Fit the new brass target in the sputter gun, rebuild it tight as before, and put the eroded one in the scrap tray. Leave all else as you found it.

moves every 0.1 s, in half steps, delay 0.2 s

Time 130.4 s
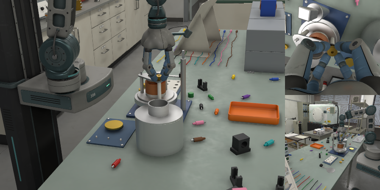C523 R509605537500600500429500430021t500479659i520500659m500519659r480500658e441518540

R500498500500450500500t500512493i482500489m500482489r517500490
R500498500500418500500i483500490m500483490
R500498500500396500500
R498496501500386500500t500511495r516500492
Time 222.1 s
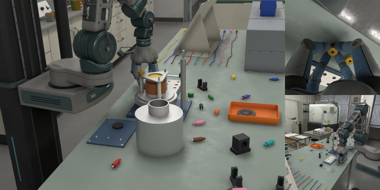C523 R497637605500600500551500586021t500481657i520500658m500520658r481500658e465519567

Rr512500494
hold
hold
R499480498
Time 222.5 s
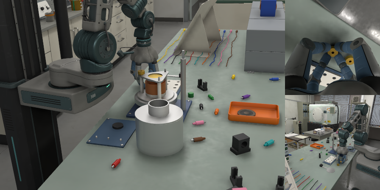C523 R497638605500600500551500586019t500482656i520500656m500520656r482500656e465519567

R500456497500498500500
R505430486500484500500
R511416475500468500500t500507497i488500494m500487494r513500493
R516422461500454500500t500509496i485500493m500485493r515500492
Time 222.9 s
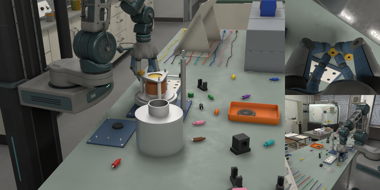C523 R497631604500600500549500587019t500482656i520500656m500520656r481500657e463519564

R519436451500442500500t500510495i483500491m500483491r517500490
R523448446498436501500t500511495m500482491r518500490
R523454443498432501500
R525450439500428500500
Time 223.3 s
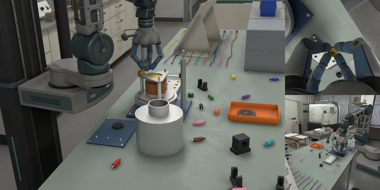C523 R500616596500600501515499599019t500482656i519500656m500520656r482500656e453518553

R524446438500426500500
R522450442497432500500
R522460449497436500500
R525470442500426500500
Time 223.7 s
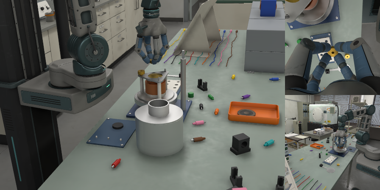C523 R505605582500600501463499593019t500482656i519500656m500519656r482500656e447518548

R528478427500412500500
R531488420499406498500
R530498426499410498500
R523508443499430498500
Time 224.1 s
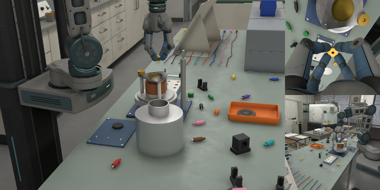C523 R511598568500600501418499557019t500482656i519500656m500519656r482500656e444518547

R514514462499452498500
R507510482497476500500
hold
hold
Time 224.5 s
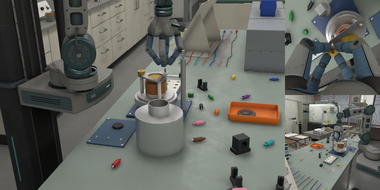C523 R515600557500600500401500515019t500482656i519500656m500519656r482500656e446518546

hold
R503510500500496500500
R504518502500492500500
R503522500
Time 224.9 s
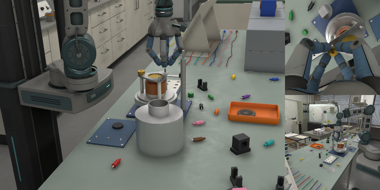C523 R516600557500600500401500513019t500482656i519500656m500519656r482500656e447518546

R500518500
R500512500
hold
hold
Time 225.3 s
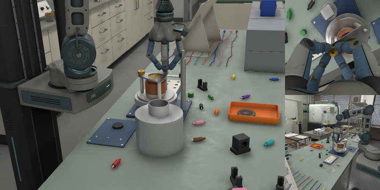C523 R516605558500600500401500510019t500482656i519500656m500520656r482500656e448518546

R502502499502524499500
R502502499502554499500
R502502499500584500500
R503502500500606500500e503500498
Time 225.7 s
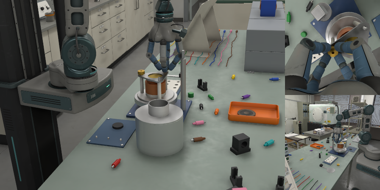C523 R516605557500600500402500522019t500482656i519500656m500520656r482500656e448518546

R501502502500618500500
R501502502500622500500
R501502502500620500500
R501502502500620500500
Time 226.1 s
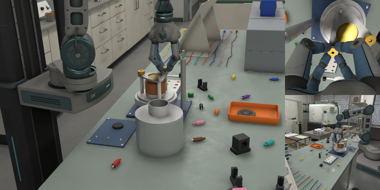C523 R516605557500600500446500584019t500482656i520500656m500519656r482500656e448518546

R501502502500620500500
R501502502500620500500
R501502502500620500500
R502502503500620500500t500510495i482499491m500482490r517499491
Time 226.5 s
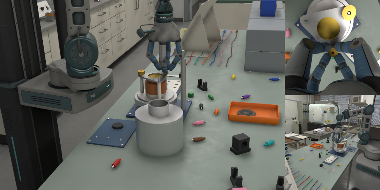C523 R516605557500600500532500595019t500482656i520500656m500519656r482500656e448518547

R504502502500618500500
R504502502502618499500e503500500
R504502502502620499500
R504502502502620499500
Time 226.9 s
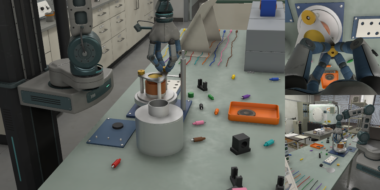C523 R516605557500600499593500536019t500481656i519500656m500519656r482500656e448517548

R504502502500620500500i483499491m500483491r517499491
R504502502500620500500i483499491r518499491
R504502502500620500500i483499491r518499491
R503502500500618500500i483499491r518499491
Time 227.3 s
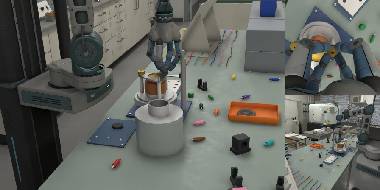C523 R516605557500600500587500450019t500481656i519500656m500519656r481500656e448517549

R503502500499618498500i483498491r518498490
R503502500499620498500i483498491r518498490e499500508
R503502500500620497500i483498491r518498490
R503502500502620499500i483498491r518498490
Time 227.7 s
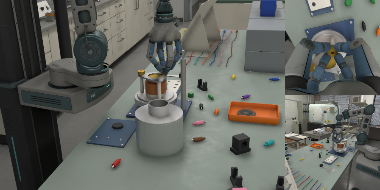C523 R516605557500600499517500401019t500482656i519500656m500519656r481500656e448518552

R503502500500620500500i483498491r518498490
R503502500500616500500i483498491r518498490
R503502500499596498500i483498491r518498490
R503502500500570500500t500508496i487499493m500486493r514499493
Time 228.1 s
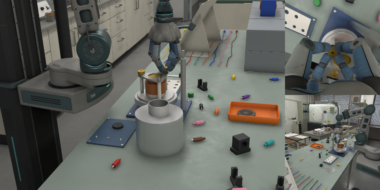C523 R516605558500600500434500424019t500482656i519500656m500519656r482500656e447518555

R503502500500538500500t500503499i496499498m500495498r505499498e503500500
R503502500500514500500t500499500i501500500m500501500r499500500
Rt500496500i503500500m500503500r497500500
Rt500495500i505500500m500504500r495500500
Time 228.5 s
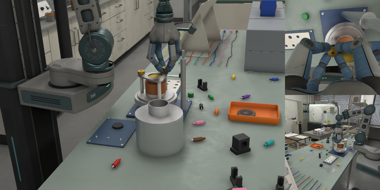C523 R516605558500600500409500459020t500481656i520500656m500520656r481500656e447518558

Rt500493500i507500500m500507500r492500500
Rt500494501i505500501m500507501r493500501
R499500498500496500500m500504501
R500500500500472500500t500498501i502500501
